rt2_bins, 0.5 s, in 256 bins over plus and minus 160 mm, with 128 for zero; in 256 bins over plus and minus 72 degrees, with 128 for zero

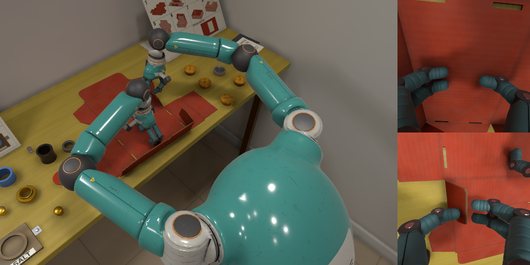R 625 -93 51, 0 21 -98, -2 98 21, 16, tips 0 -14 127, 12 19 131, -12 19 130. L 512 19 3, 0 -7 -100, 100 0 0, 44, tips 0 31 130, 12 -30 129, -12 -30 131. Base. Camera -79 407 883, 42 -47 -78, -70 -71 5

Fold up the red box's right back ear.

0 129 159 100 128 128 128 208 128 124 129 128 128 128 128 128 128 128 128 128 128 128 128 140 128 128 128 128 128 128 128 128 128 128 128 128
